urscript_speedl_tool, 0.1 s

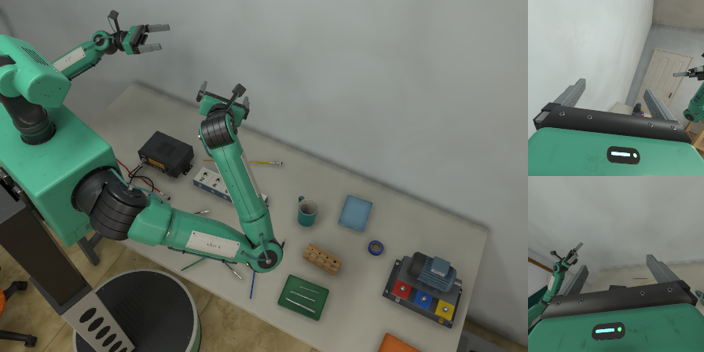R -90 871 917, 1 31 95, 93 34 -12, 110. L -327 955 1276, 98 -19 -8, -10 -9 -99, 110. Base. Camera 2388, 2 81 59, 100 -2 0

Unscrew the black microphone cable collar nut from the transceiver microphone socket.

speedl(in_tool([0.000, 0.000, 0.000, 0.00, 0.00, 0.00]), a=5) # right
rq_move(0) # right
speedl(in_tool([-0.141, -0.076, 0.040, 0.66, 0.32, -0.45]), a=5) # left
rq_move(0) # left
set_base([0.000, 0.000, 0.00])
